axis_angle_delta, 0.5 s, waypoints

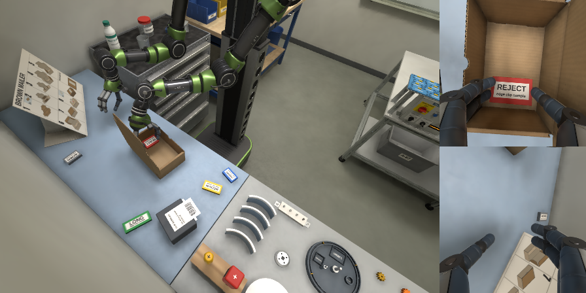R 606 -313 958, 62 17 -77, 74 20 64, 58, tips 0 -38 146, 12 38 147, -12 37 147. L 610 -32 935, 3 24 -97, 99 -14 0, 58, tips 0 37 145, 12 -35 146, -12 -41 147. Base. Camera 895 521 1711, -49 -29 -82, -59 80 7

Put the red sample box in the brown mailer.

right position: 0.0 0.0 0.0; gripper: 5.9; thumb: 0.0 0.0 0.0; index: 0.0 0.0 0.0; middle: 0.0 0.0 0.0
left position: 0.0 0.1 -6.0; rotation: -0.58 -0.78 -0.24 0.4; gripper: 4.3; thumb: 0.0 -1.7 -0.3; index: 0.0 1.1 -0.2; middle: 0.0 1.9 -0.3
base: 0.0 0.0 0.0
